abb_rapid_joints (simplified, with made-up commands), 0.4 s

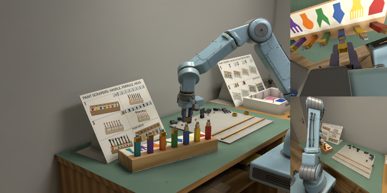R joints -28 27 24 102 -36 61 61, 419 346 1020, 8 -2 -100, -27 -96 0, 20. Torso joints 519. Base. Camera -519 1579 1526, 66 -70 -26, -73 -69 0
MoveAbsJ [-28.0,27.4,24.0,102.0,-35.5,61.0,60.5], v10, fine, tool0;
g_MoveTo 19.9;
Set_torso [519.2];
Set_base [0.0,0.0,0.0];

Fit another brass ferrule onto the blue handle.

MoveAbsJ [-27.9,27.9,23.9,102.4,-35.0,59.8,61.2], v10, fine, tool0;
g_MoveTo 0.1;
Set_base [0.1,0.2,0.0];
